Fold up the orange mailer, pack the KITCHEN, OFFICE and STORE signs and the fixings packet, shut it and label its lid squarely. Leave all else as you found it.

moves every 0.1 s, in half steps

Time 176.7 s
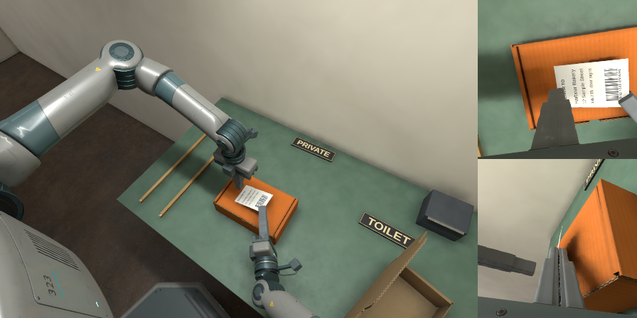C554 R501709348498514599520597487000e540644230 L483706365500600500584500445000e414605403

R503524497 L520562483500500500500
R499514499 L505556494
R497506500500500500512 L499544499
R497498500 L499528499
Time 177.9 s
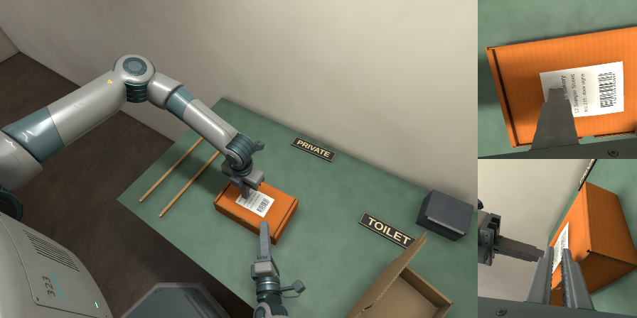C554 R501709333498514599520597487012e540644215 L486716363499600500584501446006e418612399

L540458474e538476475
R495490485 L557468460
L564488456
R499498499 L551512465
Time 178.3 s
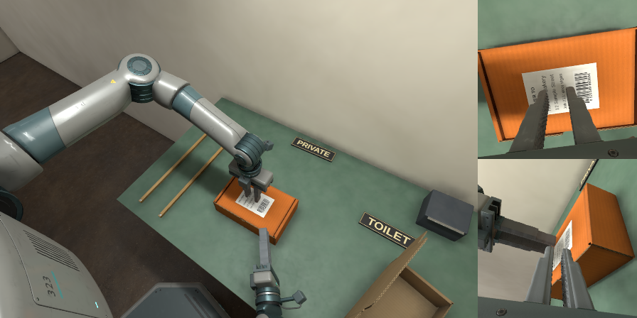C554 R500707328498514599520597487012e540642210 L494711358499600500584501446027e425610395

L530528479
L511536491499500499500
L500534497
L497524500
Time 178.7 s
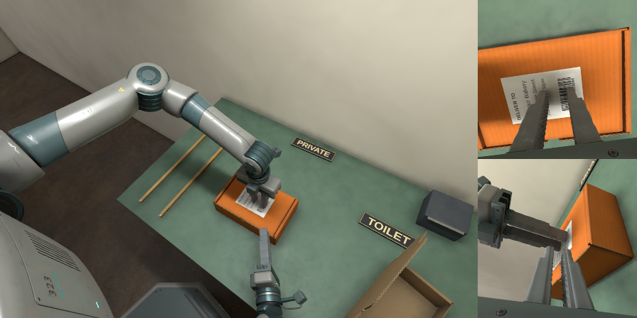C554 R500707328498514599520597487012e540642210 L498716356499600500584501446027e429614391

hold
hold
hold
hold
hold
